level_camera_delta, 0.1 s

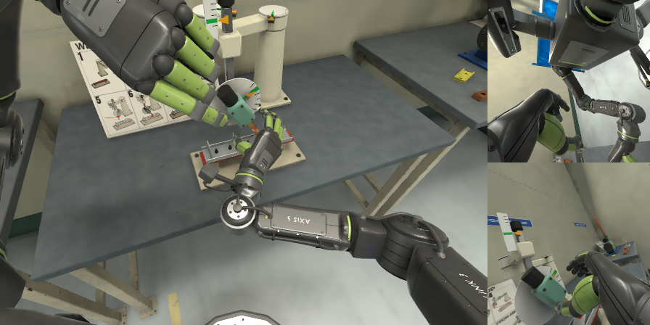R 16 376 432, -24 19 95, 78 -55 31, 65, tips 15 7 125, 21 86 126, 4 87 125, -12 87 122, -27 89 109. L -45 162 222, 54 79 30, -56 7 82, 35, tips 15 -12 124, 15 -81 125, 6 -43 74, -10 -40 66, -22 -39 60. Base. Head 10 50. Camera 584, 0 77 64, 100 0 0

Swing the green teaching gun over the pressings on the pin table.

R544497479494501500501t500500500i500501500m500500500r500501500l500500500 L500500500500500500501t500500500i500499501m500500499r500500499l500500500 B500500500 E499500
